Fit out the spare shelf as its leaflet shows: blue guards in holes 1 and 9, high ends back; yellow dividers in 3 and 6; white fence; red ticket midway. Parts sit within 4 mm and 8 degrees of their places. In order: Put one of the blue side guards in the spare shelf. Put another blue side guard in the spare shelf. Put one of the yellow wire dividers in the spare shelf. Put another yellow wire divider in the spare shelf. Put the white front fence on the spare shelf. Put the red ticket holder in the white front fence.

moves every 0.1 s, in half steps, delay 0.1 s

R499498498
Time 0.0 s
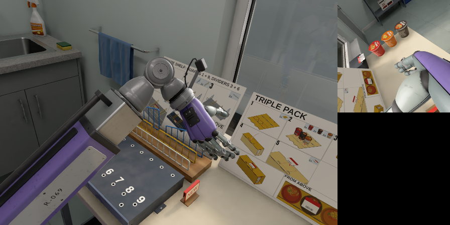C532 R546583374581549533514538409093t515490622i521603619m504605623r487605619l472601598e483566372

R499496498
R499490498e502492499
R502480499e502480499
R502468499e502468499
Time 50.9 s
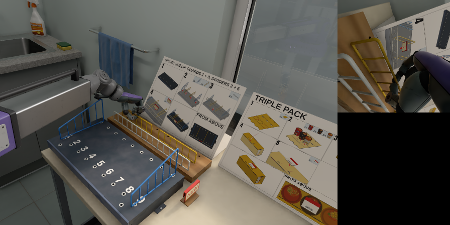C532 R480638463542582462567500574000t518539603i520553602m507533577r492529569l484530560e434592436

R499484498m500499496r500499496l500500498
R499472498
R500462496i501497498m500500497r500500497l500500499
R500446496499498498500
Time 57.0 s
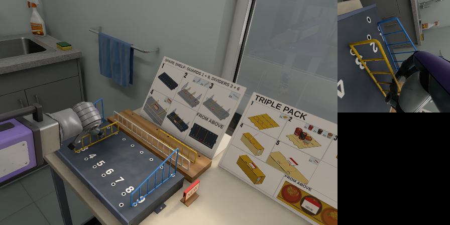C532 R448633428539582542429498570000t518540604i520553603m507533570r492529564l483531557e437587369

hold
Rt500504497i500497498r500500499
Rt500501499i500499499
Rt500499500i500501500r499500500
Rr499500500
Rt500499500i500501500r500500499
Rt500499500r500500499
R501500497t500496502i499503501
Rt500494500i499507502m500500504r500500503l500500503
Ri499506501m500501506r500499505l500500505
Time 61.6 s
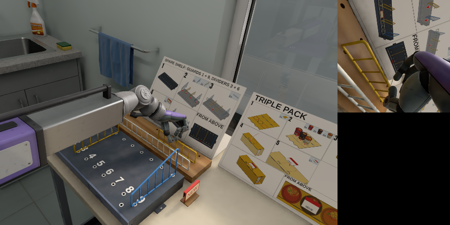C532 R521633425542582461568500573001t518534604i519562604m506536587r491531579l482532570e469587402

R500498496
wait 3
R499502498
R499508498500498500500
R497516499
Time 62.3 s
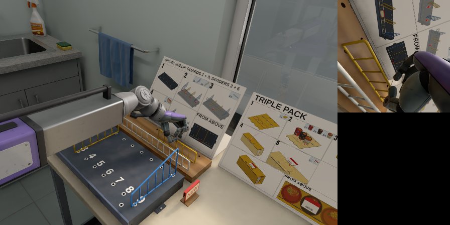C532 R521634425542582461568500573001t518534604i519562604m506536587r491531579l482532570e469588402

R498520497t500502500i500499500
R498518497t500505500i501496499
R501510497t500504500i500498500
R499502498t500502499i500498499m500500499r500500498l501500500
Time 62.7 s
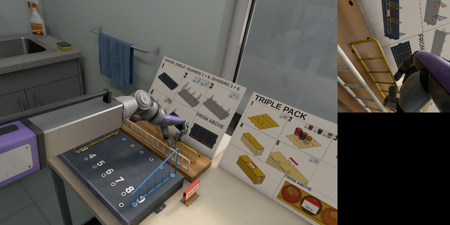C532 R521638425542582461568500574000t518537604i519559604m506536587r491531579l482532570e468591402

Rt500498500i500499500m500501500r500500499l500501501
Rt500501500i501496499m500500501
Rt500503501m500500501
R501498497t500504500i500496499
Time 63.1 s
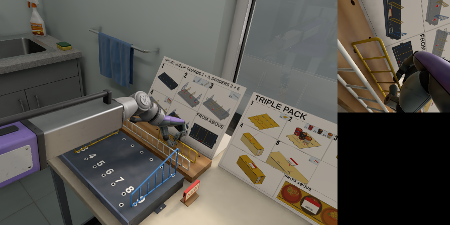C532 R521638425542582461568500574000t518538604i520556603m506536587r491531578l482532570e468592402

Rt500503500i500496499
Rt500499499i499500500
Rt500501498i500498499m500499498r500499498l501500499
Rt501503497i501497498m500498496r500499496l502499496
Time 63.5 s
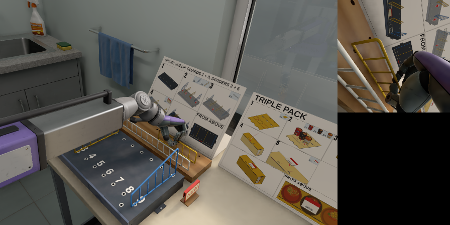C532 R521638425542582461568500574000t518539604i519555603m506536587r491531578l482532570e468592402

Rm500498496
Rt501504498i501496498m500498496r500499496l502499496
Rm500498496r500499496l502499496
Rm500498496r500499496l501499496
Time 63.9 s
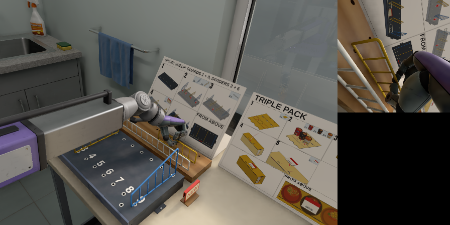C532 R521638425542582461568500574000t518540603i520553602m506534582r491530574l483531565e468592402

Rt500503499i500498499m500499496r500499496l501499496
R498492497t500502500i500499500m500499496r500499496l500500498
R498484497i500499499m500500498l500501500
R498472497t500502499m500501499r500501498l500501502
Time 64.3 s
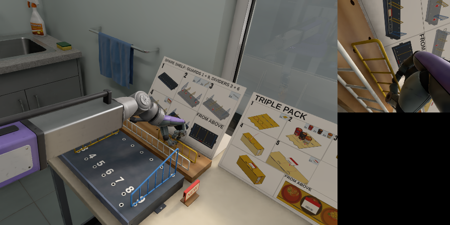C532 R521637425542582462567500574000t518539604i520554603m506532577r492529570l483531561e468591402

R500460496i500498499m500501500
R498444497499496498500
R495426496499492498500
R493418495500482500500
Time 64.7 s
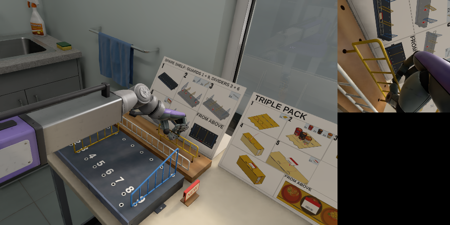C532 R520625425544582463565500576000t518539604i520554603m506533577r492530570l483531562e468582401

R489428493501472502500
R482440492500464500500
R474448492502460499500
R468458488502458499500t500503498i501497498r500500498
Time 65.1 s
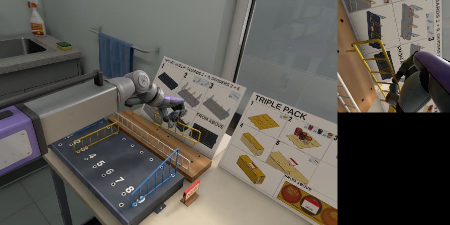C532 R517614425551582473546500589000t518539604i520554603m506533577r492530570l483531562e466571392

R462468485503460501500t500504498i501496497m500500499r500500497l501500500
R455478486501460502500m500500497r500499496l501500499
R451488487501458502500t501505498m500499496l501500498
R450498485500458500500m500499496r500499496l500500497
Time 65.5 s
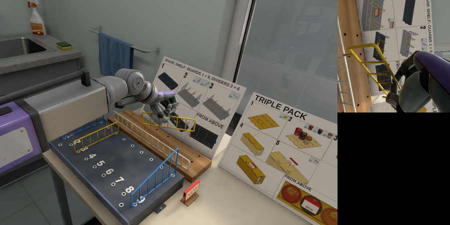C532 R508610423557582491516499599000t517540604i520553602m507533574r492529568l483531559e462568382

R451506482501460502500m500500496r500500496
R451508479501460502500r500500496
R452508477501460502500
R453508474501460502500
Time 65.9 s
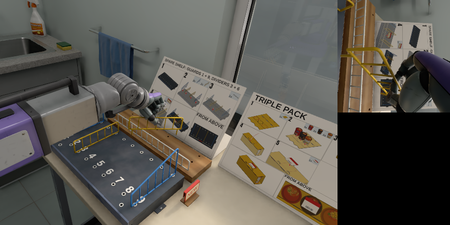C532 R498611420557582508488499599000t518541604i520553602m507533571r492529565l483531557e459569372

R455510473501458502500
R458510471501458502500
R459510468501460502500
R461510464501460502500
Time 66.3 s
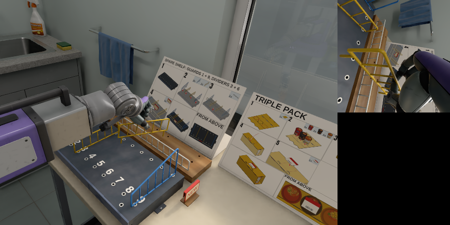C532 R489613415553581524461499592000t518541604i520553602m507533570r492529565l483531557e458571362

R460512463499458503500
R464514461499458503500
R464516461499460503500
R464520461499466503500
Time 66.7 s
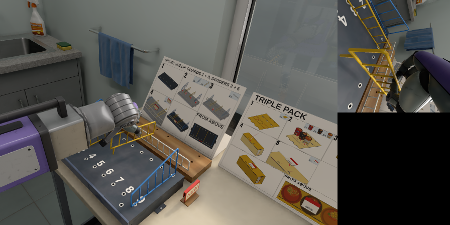C532 R481616409544581538437498578000t518541604i520553602m507533570r492529565l483531557e460573354

R461526460499472503500
R470530467499482503500
R481528479
R491522489
